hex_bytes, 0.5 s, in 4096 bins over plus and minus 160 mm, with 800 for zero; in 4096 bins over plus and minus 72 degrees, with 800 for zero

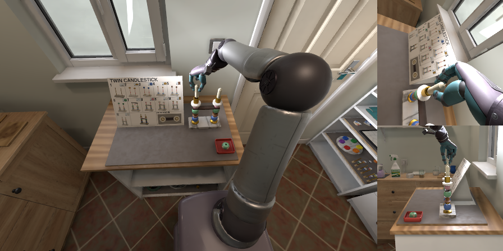R 42 456 596, 0 100 0, -84 0 54, 13, tips 15 32 124, 24 60 125, 7 60 125, -10 42 56, -22 42 51. Base. Head -4 52. Camera 753, 0 78 62, 100 0 0

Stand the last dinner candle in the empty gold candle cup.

80B8128B57F6809801FFF800800800800800800800800800800800800800800800800800800800800
